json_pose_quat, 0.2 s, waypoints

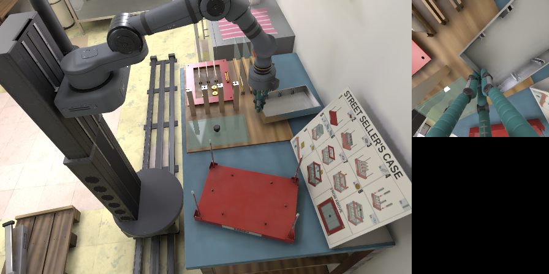R 649 46 57, -1 0 -100, 99 13 -1, 8. Base. Camera 444 -745 875, -3 63 -77, 99 -8 -10
{"arm": {"position": [0.649, 0.046, 0.057], "rotation": [0.005, -0.659, -0.752, 0.005], "gripper": 0.008}, "base": [0.000, 0.000, 0.000]}

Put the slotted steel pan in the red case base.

{"arm": {"position": [0.648, 0.046, 0.104], "rotation": [0.002, -0.659, -0.752, 0.000], "gripper": 0.000}}
